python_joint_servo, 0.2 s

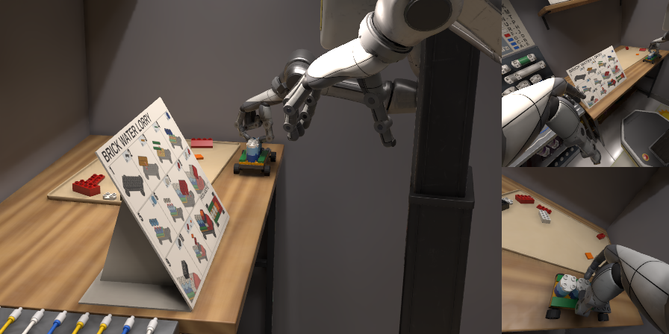R joints -28 13 -9 130 -2 -63 24, 368 -333 83, 4 4 -100, 97 -22 3, 14, tips 16 28 121, 19 68 123, 7 49 68, -11 46 61. L joints -56 20 83 136 117 -103 -27, 29 501 345, -7 -33 -94, -98 19 0, 104, tips 9 10 133, 25 -112 135, 6 -113 135, -11 -113 131. Torso joints 874. Base. Camera -87 1430 578, 24 -92 -30, -97 -26 2
right.servo_j([-0.492, 0.235, -0.153, 2.265, -0.034, -1.095, 0.415])
right.gripper.move(0.014)
right.move_thumb(0.016, 0.028, 0.121)
right.move_index(0.019, 0.068, 0.123)
right.move_middle(0.007, 0.049, 0.068)
right.move_ring(-0.011, 0.046, 0.061)
left.servo_j([-0.984, 0.343, 1.451, 2.369, 2.043, -1.804, -0.467])
left.gripper.move(0.104)
left.move_thumb(0.009, 0.010, 0.133)
left.move_index(0.025, -0.112, 0.135)
left.move_middle(0.006, -0.113, 0.135)
left.move_ring(-0.011, -0.113, 0.131)
torso.move(0.874)
base.move(0.000, 0.000, 0.000)

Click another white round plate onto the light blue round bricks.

right.servo_j([-0.494, 0.232, -0.154, 2.243, -0.034, -1.078, 0.412])
right.gripper.move(0.000)
right.move_thumb(0.017, 0.039, 0.119)
right.move_index(0.020, 0.058, 0.119)
left.servo_j([-0.985, 0.345, 1.453, 2.373, 2.046, -1.802, -0.462])
